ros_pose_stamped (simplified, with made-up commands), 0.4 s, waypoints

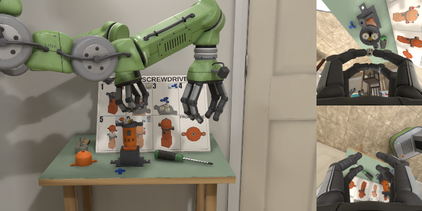R 489 -435 210, 0 0 -100, -88 48 0, 33, tips 18 -24 147, 18 24 147, -18 24 147, -18 -24 147. L 524 -176 182, 3 -29 -96, 99 10 0, 11, tips 18 14 130, 18 -13 131, -18 -6 130, -18 6 130. Base. Camera -253 -808 418, 80 56 -21, 57 -82 -1
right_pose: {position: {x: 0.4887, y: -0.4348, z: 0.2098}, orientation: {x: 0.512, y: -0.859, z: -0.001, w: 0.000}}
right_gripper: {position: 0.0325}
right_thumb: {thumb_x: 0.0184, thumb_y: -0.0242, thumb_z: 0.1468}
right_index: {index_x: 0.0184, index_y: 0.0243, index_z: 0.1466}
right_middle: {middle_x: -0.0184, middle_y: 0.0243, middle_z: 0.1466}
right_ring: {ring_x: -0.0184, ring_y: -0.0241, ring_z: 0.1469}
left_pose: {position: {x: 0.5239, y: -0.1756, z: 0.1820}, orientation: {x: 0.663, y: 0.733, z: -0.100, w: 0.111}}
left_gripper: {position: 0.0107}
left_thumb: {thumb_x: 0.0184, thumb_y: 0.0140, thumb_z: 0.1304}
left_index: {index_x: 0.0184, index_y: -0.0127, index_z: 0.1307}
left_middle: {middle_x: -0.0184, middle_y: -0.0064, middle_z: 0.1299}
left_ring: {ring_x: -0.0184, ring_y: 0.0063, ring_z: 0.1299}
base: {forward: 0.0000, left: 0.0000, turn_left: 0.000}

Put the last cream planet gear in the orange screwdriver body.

right_pose: {position: {x: 0.4888, y: -0.4349, z: 0.2098}, orientation: {x: 0.512, y: -0.859, z: -0.001, w: 0.000}}
right_gripper: {position: 0.0329}
right_thumb: {thumb_x: 0.0184, thumb_y: -0.0244, thumb_z: 0.1468}
right_index: {index_x: 0.0184, index_y: 0.0244, index_z: 0.1471}
right_middle: {middle_x: -0.0184, middle_y: 0.0244, middle_z: 0.1471}
right_ring: {ring_x: -0.0184, ring_y: -0.0245, ring_z: 0.1471}
left_pose: {position: {x: 0.5245, y: -0.1743, z: 0.1670}, orientation: {x: 0.663, y: 0.734, z: -0.100, w: 0.112}}
left_gripper: {position: 0.0000}
left_thumb: {thumb_x: 0.0184, thumb_y: 0.0117, thumb_z: 0.1293}
left_index: {index_x: 0.0184, index_y: -0.0086, index_z: 0.1293}
left_middle: {middle_x: -0.0184, middle_y: -0.0041, middle_z: 0.1288}
left_ring: {ring_x: -0.0184, ring_y: 0.0040, ring_z: 0.1287}
